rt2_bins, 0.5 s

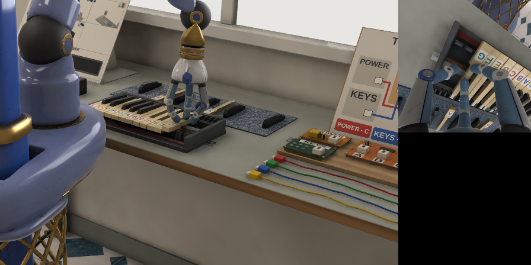R 331 -225 60, -10 2 -99, 25 97 -1, 27, tips 0 -22 146, 20 10 146, -17 9 145. Base. Camera -1140 -750 611, 89 29 -35, 33 -94 5

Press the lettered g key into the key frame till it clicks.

0 128 129 121 128 128 128 197 128 128 128 127 128 128 124 131 131 128 128 128
